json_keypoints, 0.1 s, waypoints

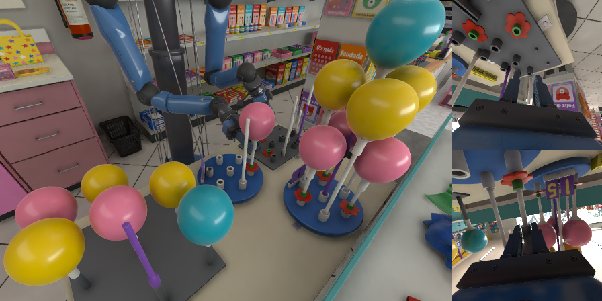R 572 146 909, 96 18 -23, -19 98 0, 22. L 365 353 875, 29 50 -82, -86 50 0, 30. Base. Camera 1042 -146 1314, -73 30 -62, 37 93 1
{"right": {"points": [457.5, 124.7, 936.9, 576.1, 125.9, 909.4, 568.4, 166.8, 909.4]}, "left": {"points": [330.6, 293.5, 973.4, 343.8, 365.6, 875.2, 387.0, 340.4, 875.2]}, "base": [0.0, 0.0, 0.000]}

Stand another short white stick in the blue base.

{"right": {"points": [457.7, 124.5, 936.9, 577.7, 117.8, 908.7, 567.1, 174.4, 909.0]}, "left": {"points": [332.8, 292.8, 971.0, 347.6, 367.1, 874.7, 390.7, 341.8, 874.8]}, "base": [-0.4, 0.5, 0.000]}
